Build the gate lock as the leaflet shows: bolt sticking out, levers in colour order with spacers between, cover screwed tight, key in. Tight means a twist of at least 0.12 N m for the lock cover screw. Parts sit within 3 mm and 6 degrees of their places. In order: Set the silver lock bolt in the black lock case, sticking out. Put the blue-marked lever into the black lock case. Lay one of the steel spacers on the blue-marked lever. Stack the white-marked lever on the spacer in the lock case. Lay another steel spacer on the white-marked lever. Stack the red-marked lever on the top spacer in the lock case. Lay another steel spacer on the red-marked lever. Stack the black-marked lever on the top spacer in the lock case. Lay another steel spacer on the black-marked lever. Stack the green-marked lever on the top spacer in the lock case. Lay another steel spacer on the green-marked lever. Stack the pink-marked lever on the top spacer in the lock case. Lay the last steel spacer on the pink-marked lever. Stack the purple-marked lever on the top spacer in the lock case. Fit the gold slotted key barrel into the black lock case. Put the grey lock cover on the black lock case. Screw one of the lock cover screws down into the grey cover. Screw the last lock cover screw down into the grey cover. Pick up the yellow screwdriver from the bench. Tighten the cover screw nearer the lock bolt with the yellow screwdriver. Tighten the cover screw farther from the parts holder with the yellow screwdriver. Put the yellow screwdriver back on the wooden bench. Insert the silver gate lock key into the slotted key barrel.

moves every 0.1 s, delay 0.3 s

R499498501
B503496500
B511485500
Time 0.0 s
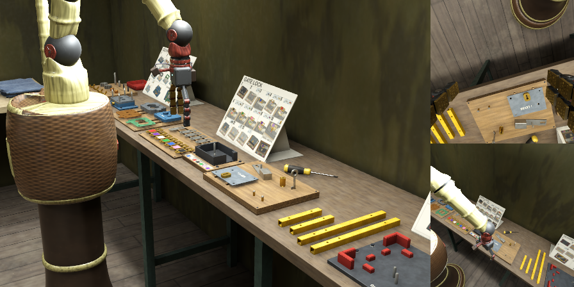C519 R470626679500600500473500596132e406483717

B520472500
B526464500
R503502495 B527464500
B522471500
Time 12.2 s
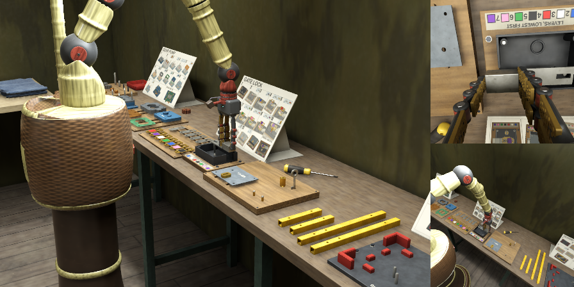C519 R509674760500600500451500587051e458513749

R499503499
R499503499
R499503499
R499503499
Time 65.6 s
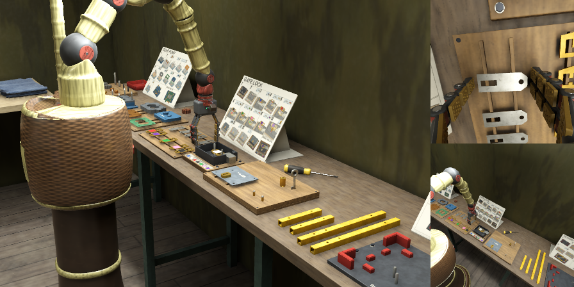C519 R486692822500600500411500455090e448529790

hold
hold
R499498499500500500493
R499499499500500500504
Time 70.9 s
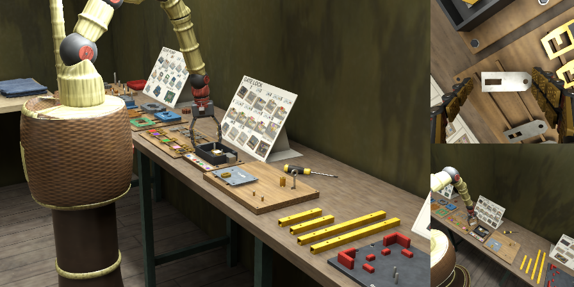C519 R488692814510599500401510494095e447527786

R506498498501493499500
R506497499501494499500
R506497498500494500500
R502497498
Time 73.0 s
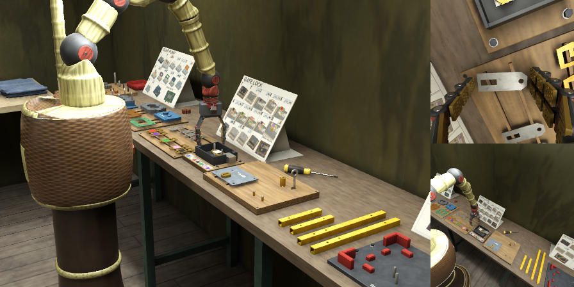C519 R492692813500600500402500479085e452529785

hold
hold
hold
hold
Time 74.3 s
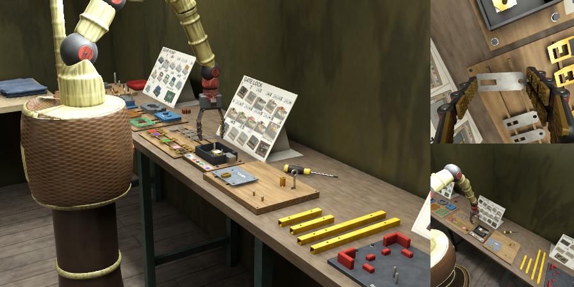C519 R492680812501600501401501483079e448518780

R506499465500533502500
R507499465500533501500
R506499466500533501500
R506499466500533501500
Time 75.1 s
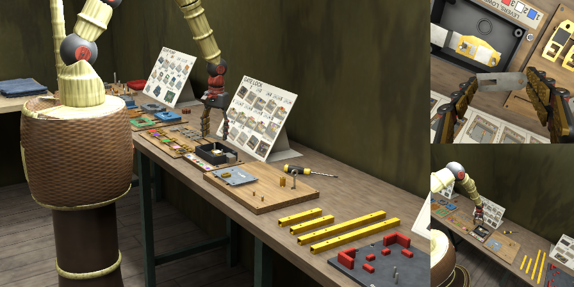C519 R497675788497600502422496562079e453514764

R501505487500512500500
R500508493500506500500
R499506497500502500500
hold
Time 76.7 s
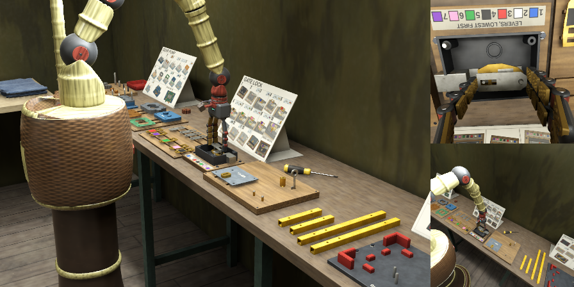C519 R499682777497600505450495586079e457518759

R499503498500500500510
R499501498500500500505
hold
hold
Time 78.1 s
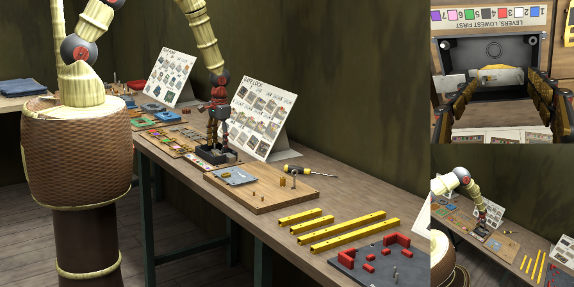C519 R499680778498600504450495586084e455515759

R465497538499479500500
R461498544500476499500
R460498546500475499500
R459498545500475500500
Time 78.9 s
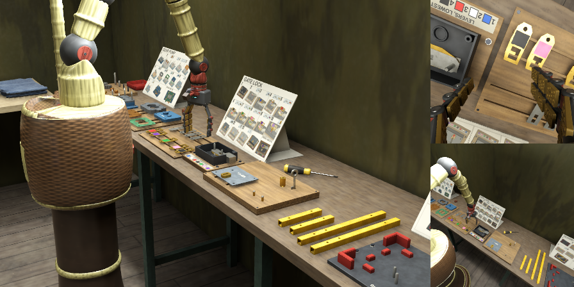C519 R475675806498600501413497549094e439510779

R460498546501474500500
R459498546501475500500
R459499546501475500500
R459498546501475500500
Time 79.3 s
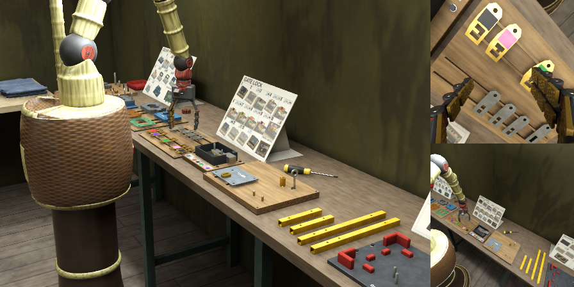C519 R459675825498600500401498515094e428511791

R459498546501475500500
R460498546501475500500
R463501542501477500500
R469505536501480500500
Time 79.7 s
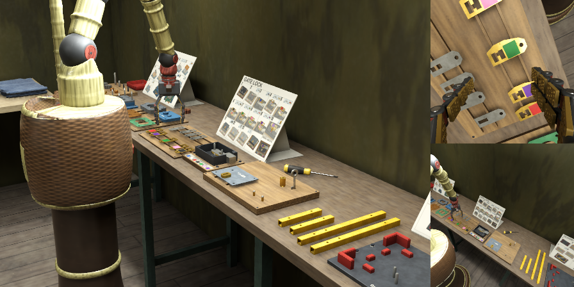C519 R444675841499600499401499484094e419512800

R477516525501486500500
R485524517501490500500
R492525508
R497519503
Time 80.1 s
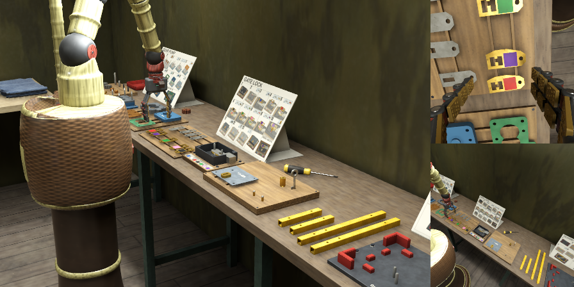C519 R428677860500600499413500451094e408518811

R499509499
R500502498501500500500
hold
hold
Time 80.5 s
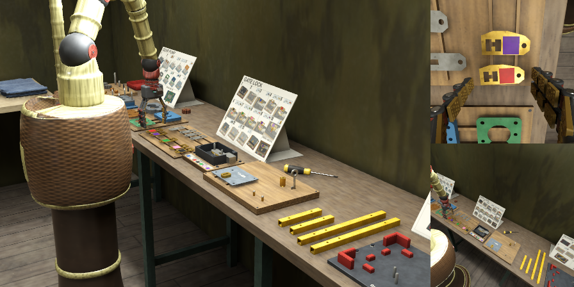C519 R425686864500600499416500445094e407524815

hold
R499504499
R499509499
R499512498
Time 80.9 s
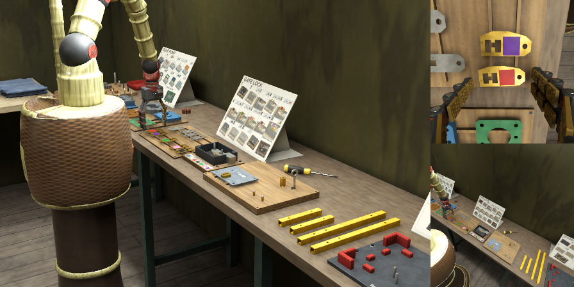C519 R425687864500600500416500445094e408525815

R500510499
R500505499
Re504503506
hold
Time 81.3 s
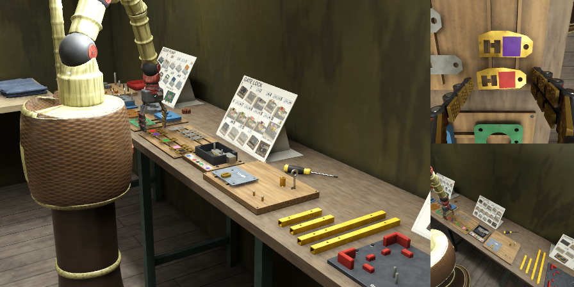C519 R425691864500600500416500445094e408529817

R499498498500500500476
hold
R499499499
hold
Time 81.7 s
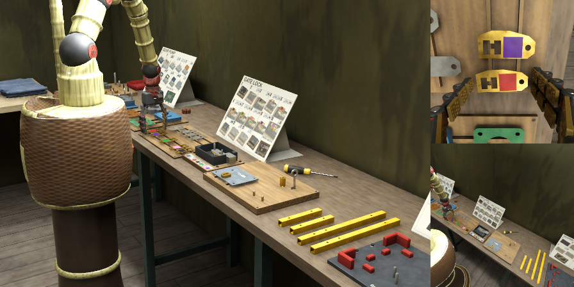C519 R425692864500600500416500445094e408529818

hold
hold
hold
hold
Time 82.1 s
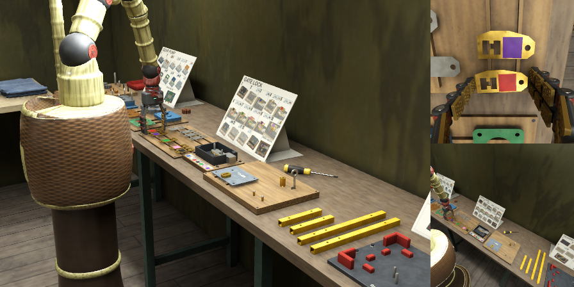C519 R425692864500600500416500445082e408529818

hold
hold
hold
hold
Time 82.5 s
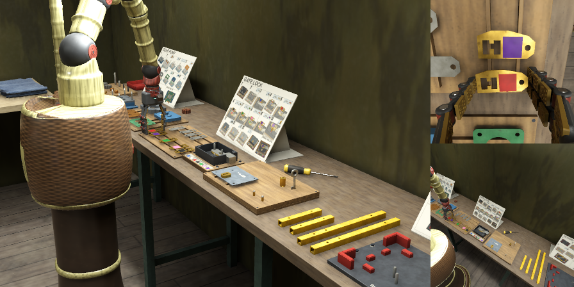C519 R425692864500600500416500445081e408529818

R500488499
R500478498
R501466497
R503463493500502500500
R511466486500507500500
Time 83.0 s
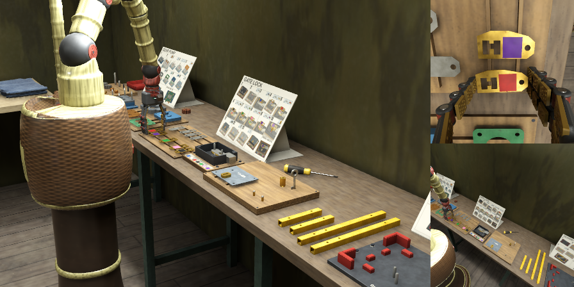C519 R425690864500600500416500445081e408526816

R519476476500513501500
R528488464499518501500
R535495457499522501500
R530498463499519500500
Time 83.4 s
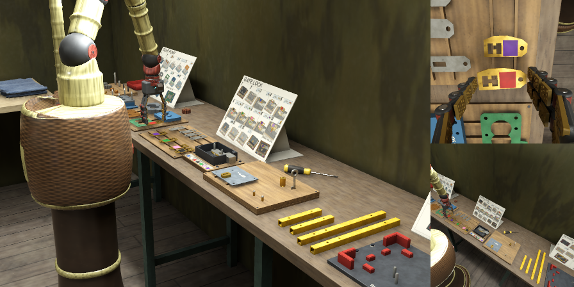C519 R428677860500600500413500451080e409516809

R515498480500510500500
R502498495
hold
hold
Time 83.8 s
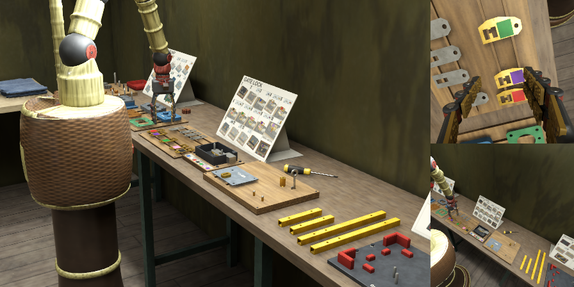C519 R441675846499600500403499475070e417513802

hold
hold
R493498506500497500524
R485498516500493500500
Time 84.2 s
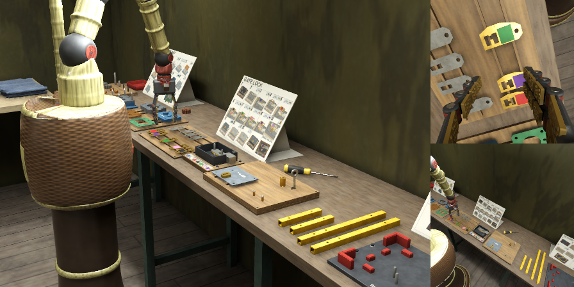C519 R440675846499600500403499476070e417513802

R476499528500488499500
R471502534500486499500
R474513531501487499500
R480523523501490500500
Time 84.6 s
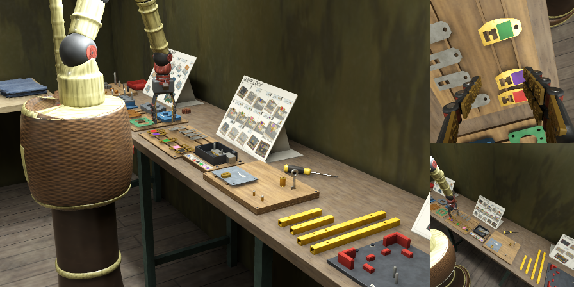C519 R437675850499600500405499470070e413514805

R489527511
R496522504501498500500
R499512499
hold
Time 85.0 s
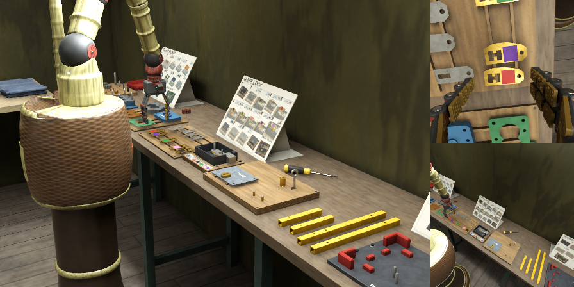C519 R427682862500600499411500454094e409522814

hold
hold
hold
R500504499
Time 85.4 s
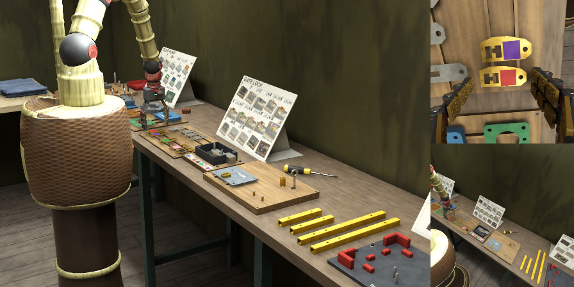C519 R427687863500600500411500454094e409525815

R499509499
R499511498
R499509499
R499505499500499500500
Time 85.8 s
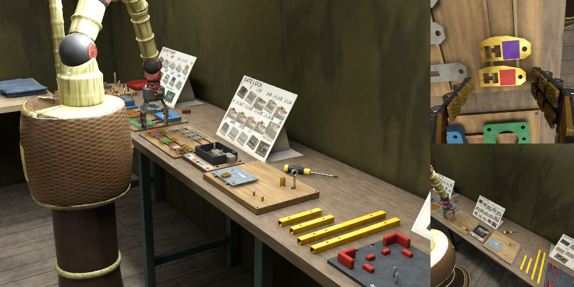C519 R427688863500600500411500454094e409527816

hold
hold
R499497498500500500476
R499498498
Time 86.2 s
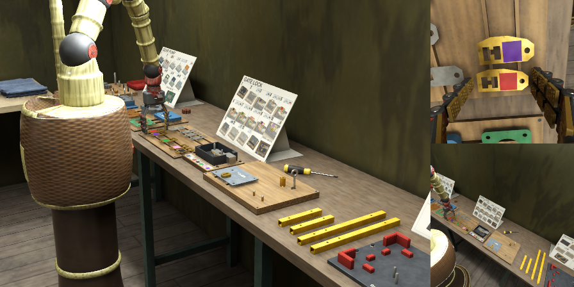C519 R427692863500600500412500453094e410529817

hold
hold
hold
hold
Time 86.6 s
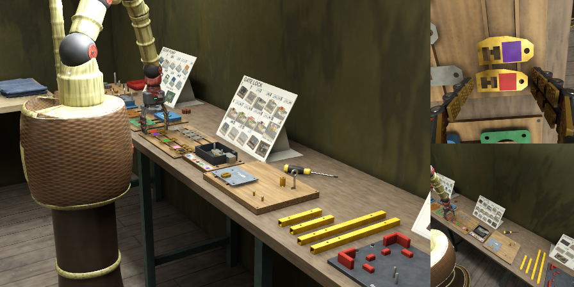C519 R427692863500600500412500453094e410529817

hold
hold
hold
hold
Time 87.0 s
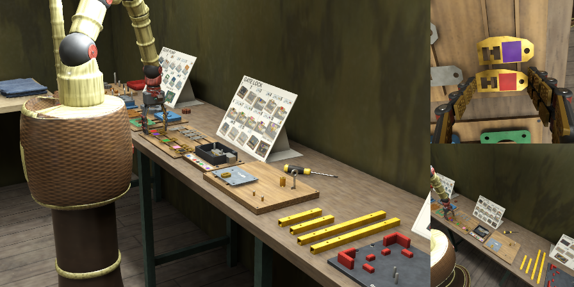C519 R427692863500600500412500453081e410529817

hold
hold
R500489499
R500478499
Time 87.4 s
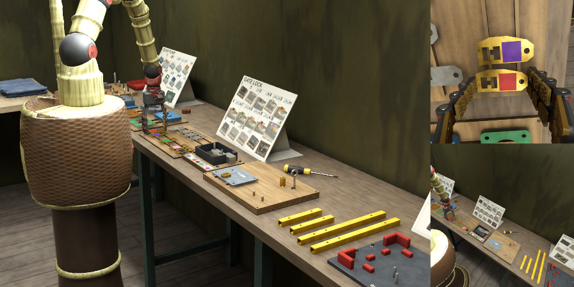C519 R427692863500600500412500453081e410529817

R500466499501501500500
R501461496
R507466489500505500500
R515476481499509500500
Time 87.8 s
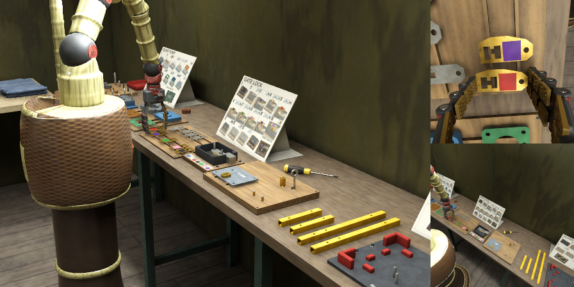C519 R427687863500600500412500453081e409523814

R525488470499515501500
R532495461499519501500
R537499454500522501500
R539499451500524500500
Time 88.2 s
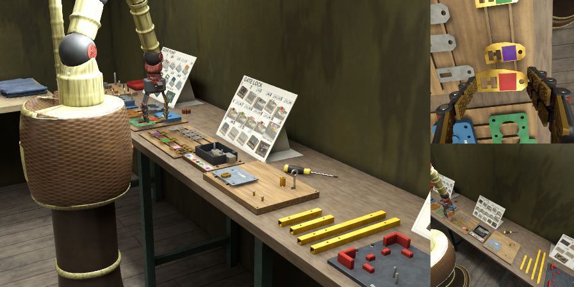C519 R431675858500600500408500461081e411515807

R540498451499525500500
R540499451499525500500
R540499451499525501500
R539500450500524501500
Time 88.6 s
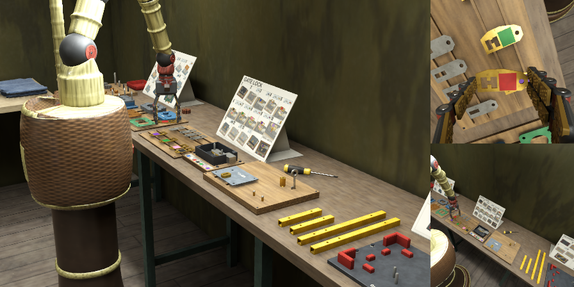C519 R447675840498600501400498492081e422512797

R540500451500524500500
R540500451499524500500
R540499451499525500500
R540498451499525500500
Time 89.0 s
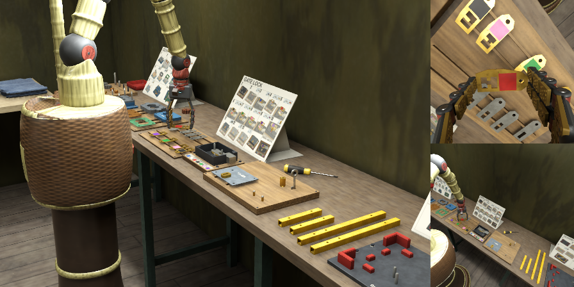C519 R463675820496600502404496526081e434511785

R540499451500525500500
R541499451500524500500
R539499453500523500500
R536499457500521500500
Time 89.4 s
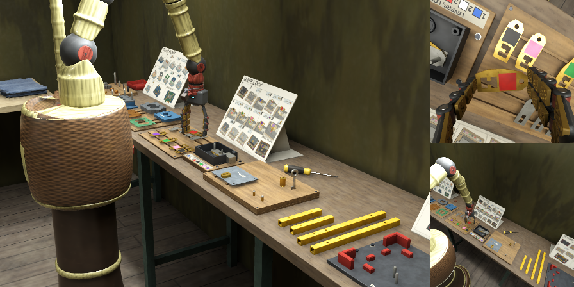C519 R479676801496600503418495558081e445512772

R528500464499518500500
R522501473499514499500
R513505484499508499500
R506508492500504500500
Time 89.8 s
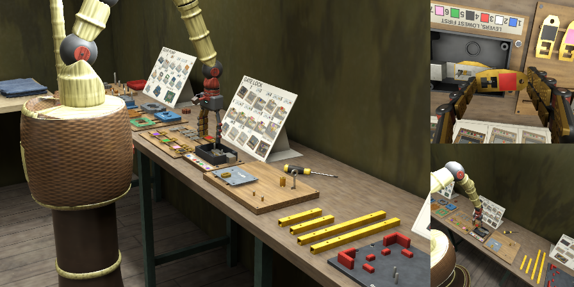C519 R495676783496600505440494580081e453514760

R501506497500501500500
hold
hold
hold
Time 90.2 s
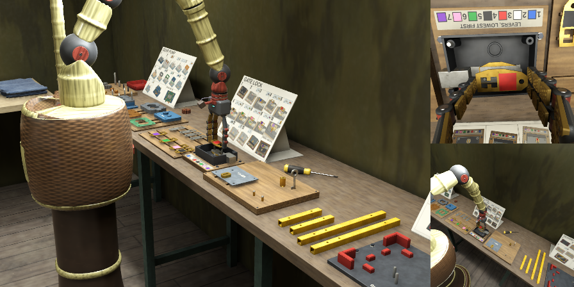C519 R500679777497600505450494586081e456516758

hold
R500499499
R499501499
R499503499
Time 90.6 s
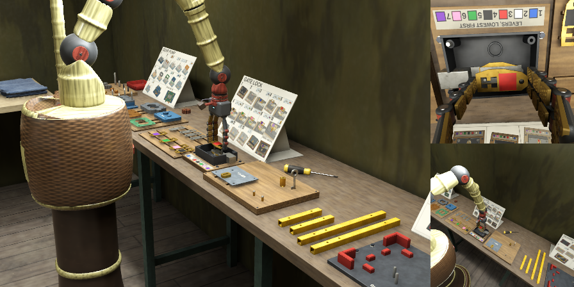C519 R500679777497600505449494586081e456516758

R499504499
R499503499
R499503499
R499504499
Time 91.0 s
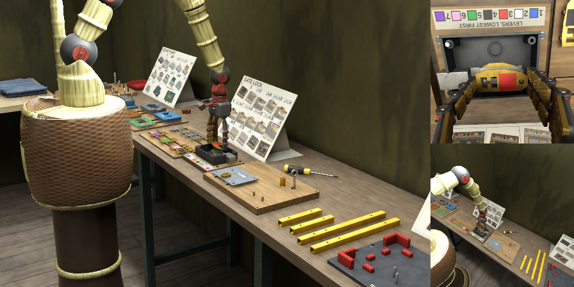C519 R500680777497600505449494586081e457517758

R499505499
R499504499
R499504499
R499503499500500500510
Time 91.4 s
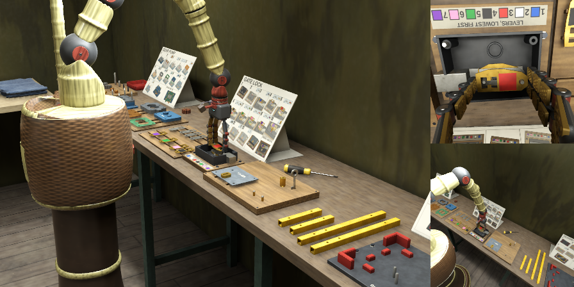C519 R500683777497600505449494586081e458519759

R499501499500500500505
R500499499
hold
hold
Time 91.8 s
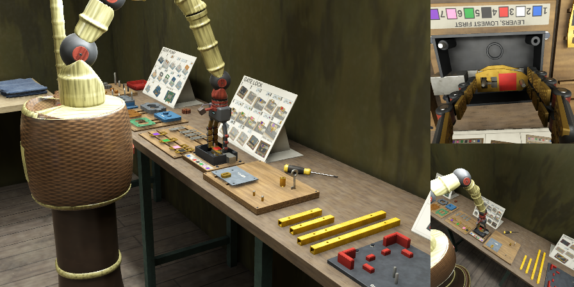C519 R500685777497600505449494586081e459521759

hold
hold
hold
hold
